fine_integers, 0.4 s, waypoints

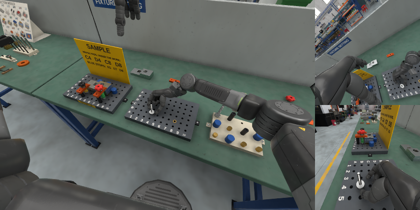R 449 119 41, -51 29 -81, 50 87 0, 20, tips 15 22 124, 15 71 126, 7 43 72, -10 41 62, -21 39 56. L 429 167 429, 0 0 -100, -100 0 0, 96, tips 15 12 123, 21 -106 124, 4 -106 125, -13 -107 122, -28 -104 102. Base. Head 12 50. Camera 74 16 546, 62 13 -77, 20 -98 0
44864,11871,4102,-6514,-24456,-2145,2000,1509,2238,12445,1512,7144,12571,656,4331,7180,-985,4095,6212,-2137,3925,5617,42903,16669,42896,22216,-22193,-39,9600,1507,1198,12309,2108,-10566,12423,399,-10620,12530,-1253,-10689,12155,-2812,-10438,10221,0,0,0,2052,8697

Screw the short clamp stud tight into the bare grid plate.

41950,12201,4071,-6518,-24440,-2140,1955,1498,2262,12445,1511,7126,12579,656,4338,7453,-999,4000,6578,-2139,3921,5846,42982,16639,42875,22217,-22193,-51,9600,1507,1198,12309,2108,-10566,12423,399,-10620,12529,-1253,-10689,12155,-2813,-10438,10221,15,-13,-15,2032,8687
